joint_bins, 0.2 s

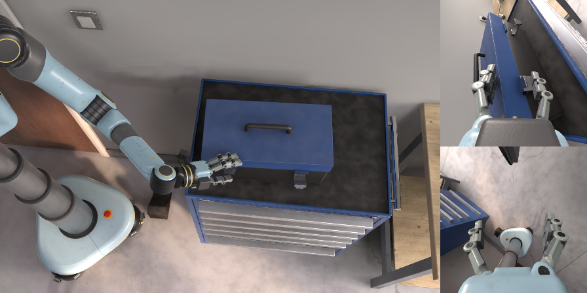R joints 13 8 105 17 -96 -166, 503 -246 1101, 37 16 -92, -12 -97 -22, 104. L joints 15 18 82 -43 -73 2, 524 562 1118, 32 85 -43, 16 -49 -86, 67. Torso joints 709. Camera 875 269 2369, -32 23 -92, 62 78 -2

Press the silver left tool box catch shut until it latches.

128 128 128 128 128 128 255 128 129 130 129 127 127 177 128
